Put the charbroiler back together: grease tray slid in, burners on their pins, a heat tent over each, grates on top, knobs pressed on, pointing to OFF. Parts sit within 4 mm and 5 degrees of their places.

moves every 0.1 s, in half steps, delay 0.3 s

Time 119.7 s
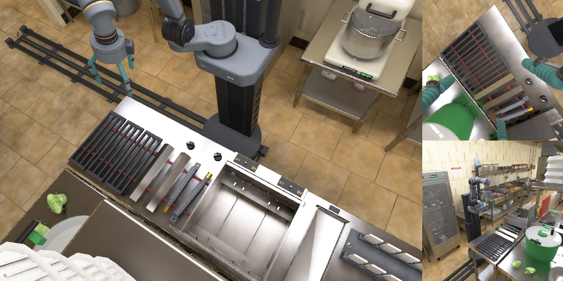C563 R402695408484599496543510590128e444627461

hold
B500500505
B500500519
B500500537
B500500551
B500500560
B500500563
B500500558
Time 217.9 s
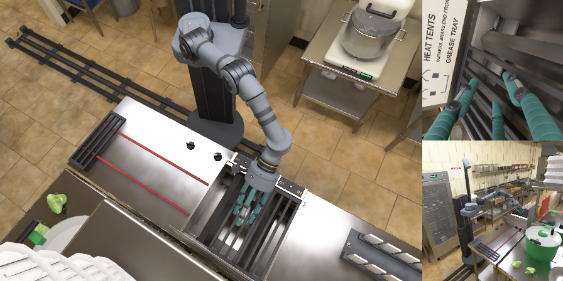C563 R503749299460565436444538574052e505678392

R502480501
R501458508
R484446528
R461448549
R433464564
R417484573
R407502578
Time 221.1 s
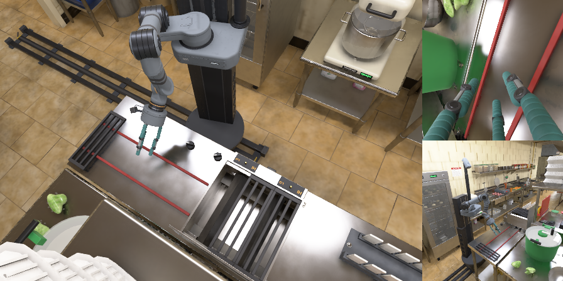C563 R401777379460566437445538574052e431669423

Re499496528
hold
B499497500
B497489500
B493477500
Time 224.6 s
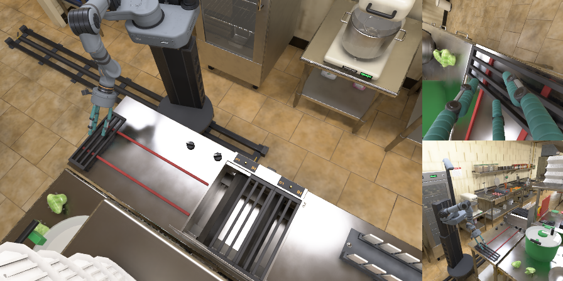C563 R339782407460567437445537574052e369674459

R502516501
R502506501
R500500500
R500500500500500500486
hold
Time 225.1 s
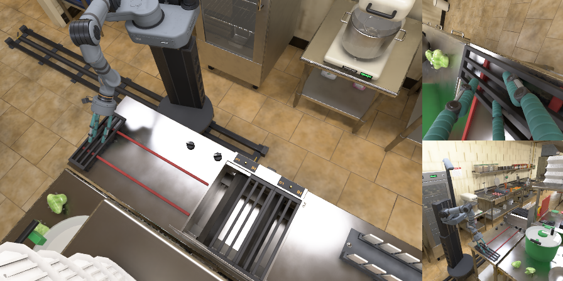C563 R337790403460567438445537575052e367682455

hold
hold
hold
hold
hold
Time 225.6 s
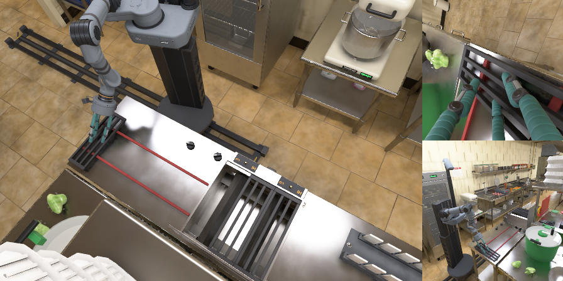C563 R337790403460567437445537575048e367682455

hold
R500476500e499478517
R501452498
R518420489
R542398481
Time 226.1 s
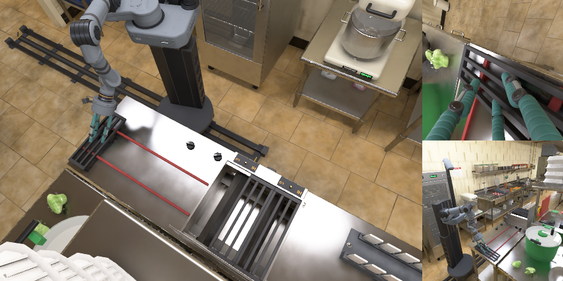C563 R337790403460567437445537575047e367682455

R568394466
R583400455
R591410451
R595412453
R601414452
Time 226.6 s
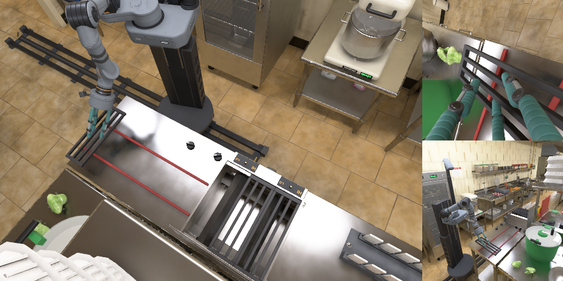C563 R345772400460569439446536576047e374664459

R604418449
R605424448
R605428448
R608434447
R609440449
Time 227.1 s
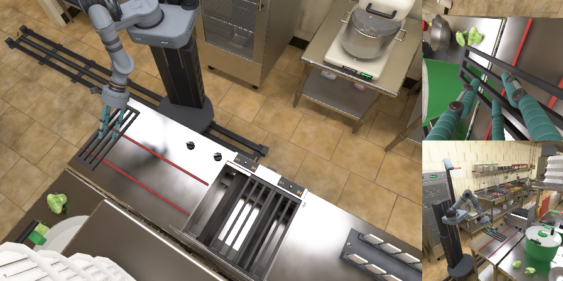C563 R370751387460569439446536576047e390649458

R603456453496496502500
R590472459
R564494471
R540506481
R515506495
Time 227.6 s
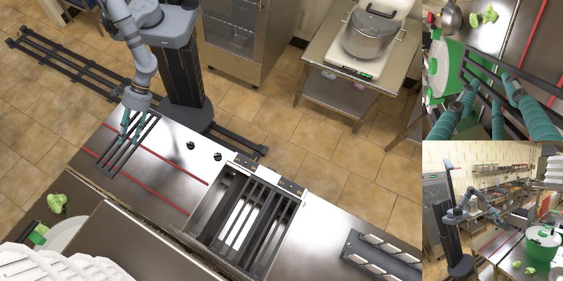C563 R399737372460568439446536576047e408645453

hold
hold
hold
R503492503
hold
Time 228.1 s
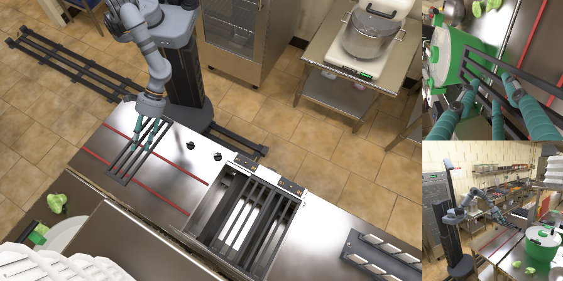C563 R408739366460567438445537575047e415649449

B501502500
R500492506497500500500 B503509500
B506520500
B509530500
B512539500
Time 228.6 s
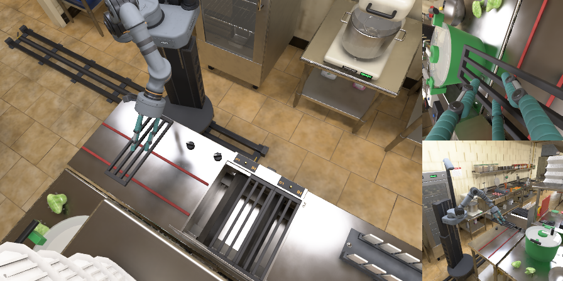C563 R409739366461567438445537575047e415649449

B515546501
B517553501
B518558500
B519562500
B520563500
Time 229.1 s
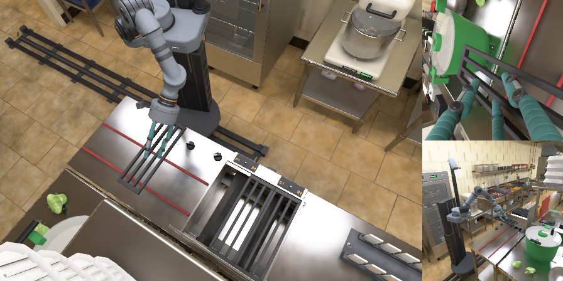C563 R424739357461567437444537574047e430649439

B520563500
B519562501
B519558501
B517553500
B515548500
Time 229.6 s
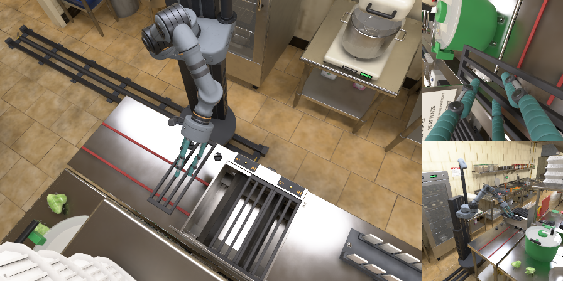C563 R455739338461567437444537574047e461649420

B513540500
B510531500
B507522500
B503512500
hold
